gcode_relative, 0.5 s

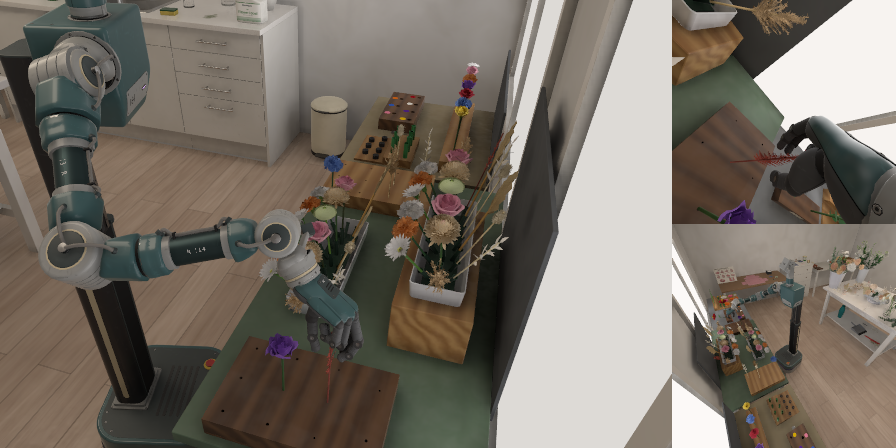R 556 -484 209, -9 -27 -96, 97 -26 -2, 32, tips 14 23 125, 23 70 125, 6 70 126, -10 40 66, -21 39 59. Base. Camera 560 -1067 893, 0 81 -59, 100 2 3

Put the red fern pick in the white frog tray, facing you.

G91 G1 X-0.1 Y0.4 Z-0.5 A0.0 B0.0 C0.0 S16.5
M100 (thumb) 0.3 9.1 0.0
M100 (index) 0.0 -7.8 -0.6
M100 (middle) 0.0 -8.9 0.1
